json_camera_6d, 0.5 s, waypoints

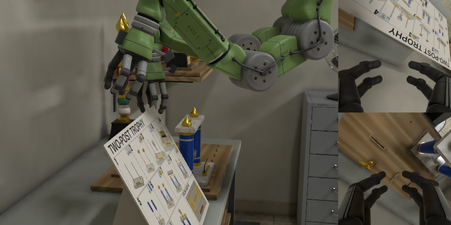R -55 -12 1657, 1 98 19, 53 16 -83, 35, tips 19 -26 147, 18 24 147, -18 24 147, -18 -25 147. L -117 -43 1178, -39 92 6, 31 19 -93, 54, tips 18 35 134, 18 -35 134, -18 -34 134, -18 35 134. Base. Camera 1270, 0 -98 -19
{"right": {"position": [-0.055, -0.012, 1.657], "rotation": [0.848, -0.105, 0.519, 0.529, 0.158, -0.834], "gripper": 0.035, "thumb": [0.019, -0.026, 0.147], "index": [0.018, 0.024, 0.147], "middle": [-0.018, 0.024, 0.147], "ring": [-0.018, -0.025, 0.147]}, "left": {"position": [-0.117, -0.043, 1.178], "rotation": [0.868, 0.344, 0.357, 0.308, 0.191, -0.932], "gripper": 0.054, "thumb": [0.018, 0.035, 0.134], "index": [0.018, -0.035, 0.134], "middle": [-0.018, -0.034, 0.134], "ring": [-0.018, 0.035, 0.134]}, "base": [0.000, 0.000, 0.000]}

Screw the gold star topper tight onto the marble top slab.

{"right": {"position": [-0.084, -0.008, 1.720], "rotation": [0.577, -0.157, 0.801, 0.817, 0.118, -0.565], "gripper": 0.029, "thumb": [0.019, -0.024, 0.147], "index": [0.018, 0.023, 0.147], "middle": [-0.018, 0.024, 0.147], "ring": [-0.018, -0.024, 0.147]}, "left": {"position": [-0.117, -0.042, 1.178], "rotation": [0.868, 0.344, 0.358, 0.308, 0.192, -0.932], "gripper": 0.054, "thumb": [0.018, 0.035, 0.134], "index": [0.018, -0.035, 0.134], "middle": [-0.018, -0.034, 0.133], "ring": [-0.018, 0.034, 0.134]}, "base": [0.000, 0.000, 0.000]}
